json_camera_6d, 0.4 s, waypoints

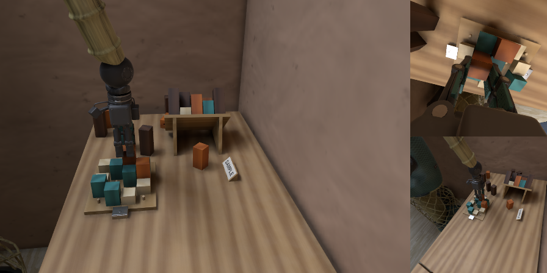R -236 31 946, -2 88 47, 15 47 -87, 37. Base. Camera 591, 3 -88 -47
{"arm": {"position": [-0.236, 0.031, 0.946], "rotation": [0.989, -0.051, 0.139, 0.147, 0.471, -0.870], "gripper": 0.037}, "base": [0.000, 0.000, 0.000]}

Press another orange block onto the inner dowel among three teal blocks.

{"arm": {"position": [-0.236, 0.051, 0.957], "rotation": [0.989, -0.052, 0.138, 0.146, 0.472, -0.870], "gripper": 0.000}, "base": [0.000, 0.000, 0.000]}
